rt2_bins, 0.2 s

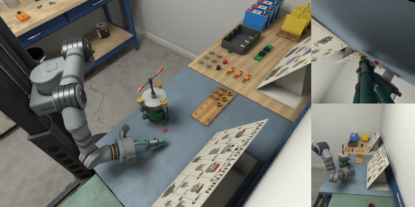R 456 -344 867, 93 10 -35, -36 13 -92, 2. Base. Camera 411 -763 1667, 7 62 -78, 96 -26 -12

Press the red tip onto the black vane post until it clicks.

0 128 130 137 160 143 115 255 128 128 128
